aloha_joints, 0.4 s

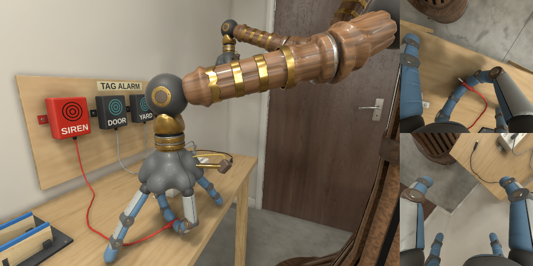R joints -62 23 43 97 -15 -112 -2, 585 43 291, 1 3 -100, 95 30 2, 195, tips 0 -110 179, 109 0 179, 0 109 179, -109 0 179. L joints -10 -19 53 89 15 -78 -46, 241 582 9, 0 0 -100, -100 3 0, 8, tips 0 14 163, 133 0 168, 0 -14 163, -132 0 168. Torso joints 731. Base. Camera -78 767 302, 75 -62 -23, -64 -77 -1
[-0.180, -0.333, 0.926, 1.558, 0.270, -1.362, -0.805, 0.04, 0.000, 0.014, 0.163, 0.133, 0.000, 0.168, 0.000, -0.014, 0.163, -0.132, 0.000, 0.168, -1.079, 0.395, 0.747, 1.697, -0.263, -1.958, -0.041, 1.00, 0.000, -0.110, 0.179, 0.109, 0.000, 0.179, 0.000, 0.109, 0.179, -0.109, 0.000, 0.179, 0.731, 0.000, 0.000, 0.000]

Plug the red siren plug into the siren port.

[-0.240, -0.415, 0.913, 1.784, 0.335, -1.515, -0.960, 0.00, 0.000, 0.011, 0.161, 0.126, 0.000, 0.172, 0.000, -0.011, 0.160, -0.125, 0.000, 0.172, -1.079, 0.395, 0.747, 1.698, -0.263, -1.958, -0.041, 1.00, 0.000, -0.110, 0.179, 0.109, 0.000, 0.179, 0.000, 0.109, 0.179, -0.109, 0.000, 0.179, 0.731, 0.000, 0.000, 0.000]
